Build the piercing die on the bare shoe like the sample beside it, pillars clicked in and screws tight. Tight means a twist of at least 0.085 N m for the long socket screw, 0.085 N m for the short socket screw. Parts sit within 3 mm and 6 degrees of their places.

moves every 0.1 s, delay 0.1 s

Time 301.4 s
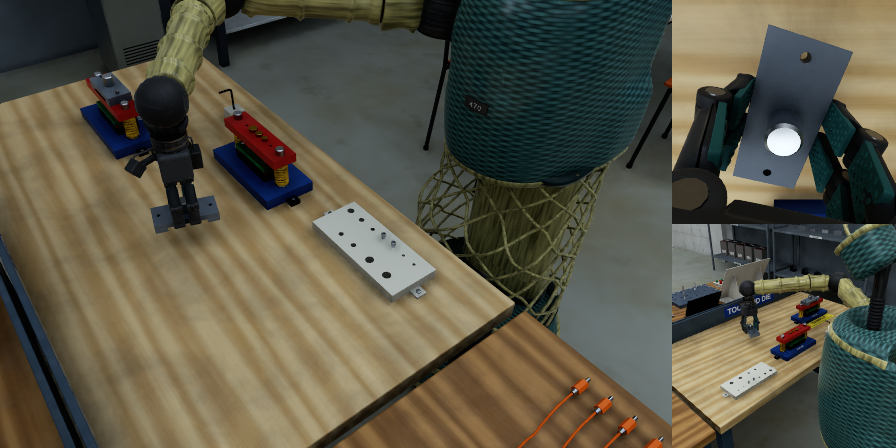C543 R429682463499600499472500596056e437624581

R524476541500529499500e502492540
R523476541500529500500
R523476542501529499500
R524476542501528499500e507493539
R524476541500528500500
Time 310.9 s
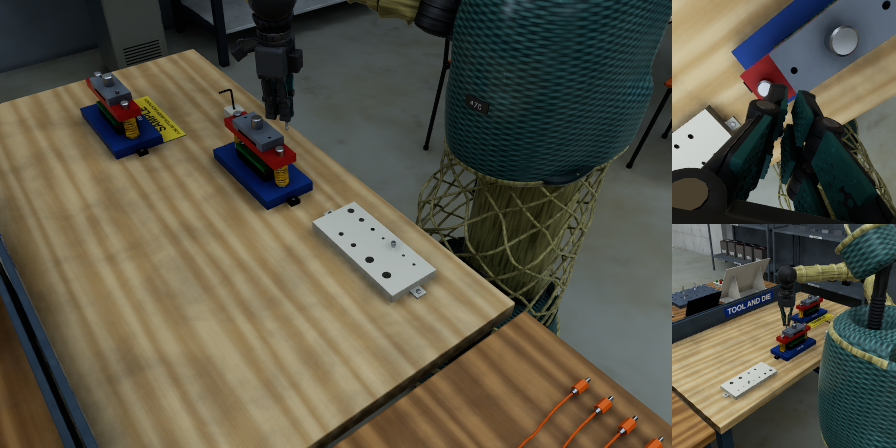C543 R471654506500600499527500596008e443612620

R463491535e513508540
R463494535e513511538
R467500531
R472508525
R481513516
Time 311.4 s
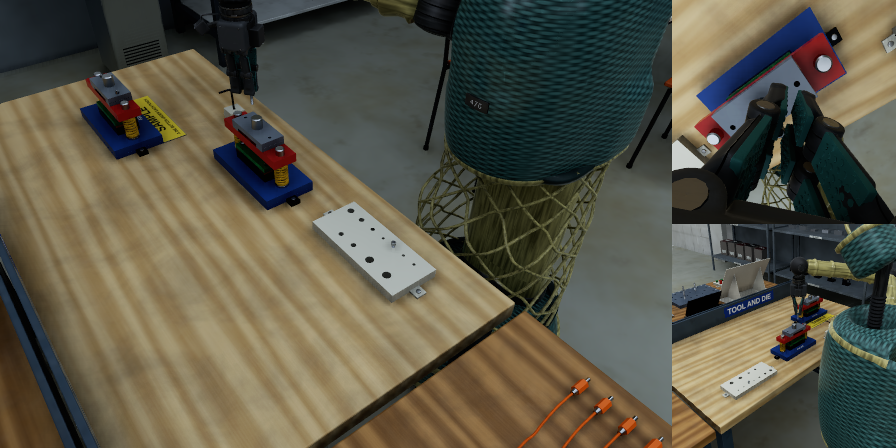C543 R452651524500600500527500596008e450617641

R491516507
R499514502
hold
hold
hold
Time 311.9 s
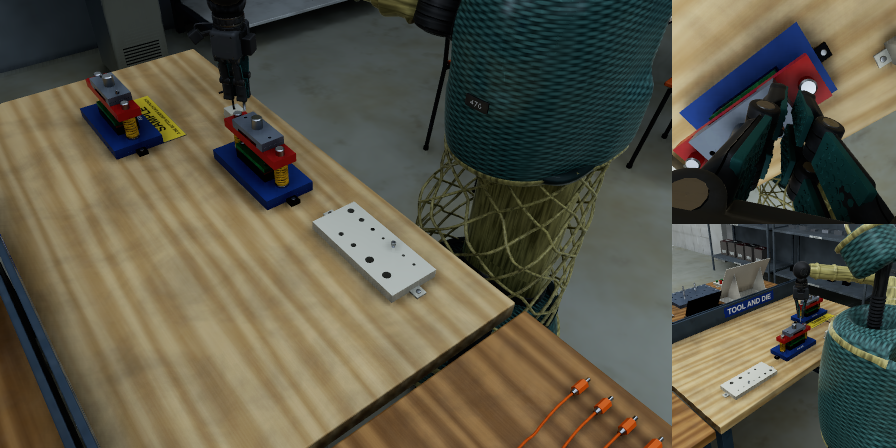C543 R449657528500600500527500596008e452619646

R500500499
hold
hold
R501504499
R501509499500499500500
R500509499
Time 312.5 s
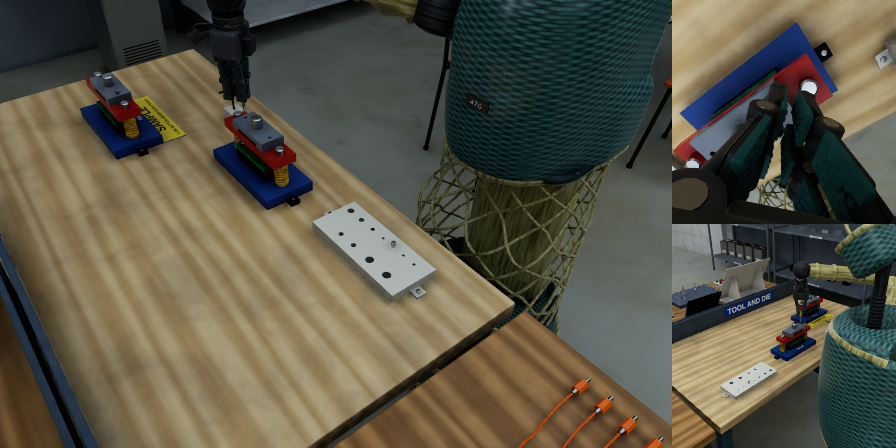C543 R449658528500600500527500596008e452620646

R500507500
R501505500
R501505499
R500505499
R500504500
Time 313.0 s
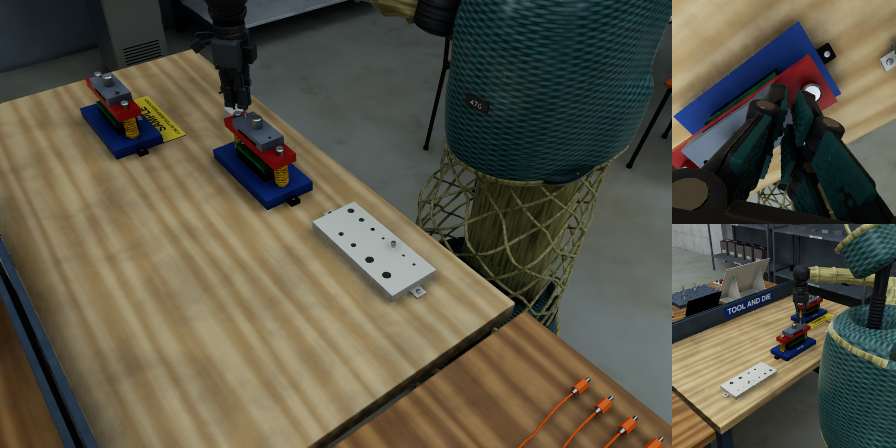C543 R449662527500600500526500597008e452621647

R501502500
hold
hold
hold
R500501500
R500503500
